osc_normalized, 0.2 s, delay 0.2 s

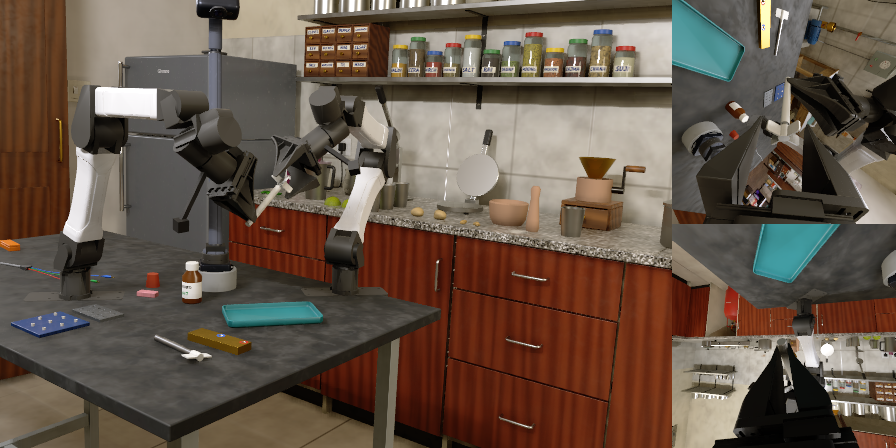R 286 52 213, -37 72 -58, -81 -56 -17, 11. L 230 125 272, 27 -77 -58, 37 -48 80, 55. Camera 1540 -62 412, -96 22 -16, 21 98 4

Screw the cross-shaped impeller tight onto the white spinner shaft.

[0.000, 0.000, 0.000, 0.000, 0.000, 0.000, 0.85, -0.002, -0.002, 0.000, 0.000, 0.000, 0.000, -0.87]
